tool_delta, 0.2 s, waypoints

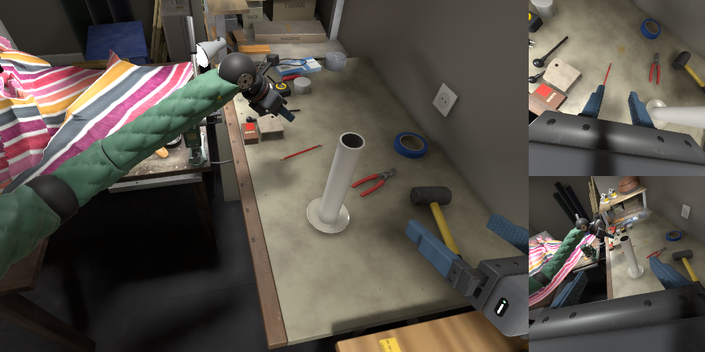R 243 314 193, -21 37 90, 98 13 17, 110. L 72 540 700, 59 75 29, 54 -11 -83, 43. Camera 761, 2 76 65, 100 -3 0

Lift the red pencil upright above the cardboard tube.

R500500500500500500500 L516490596502492509490
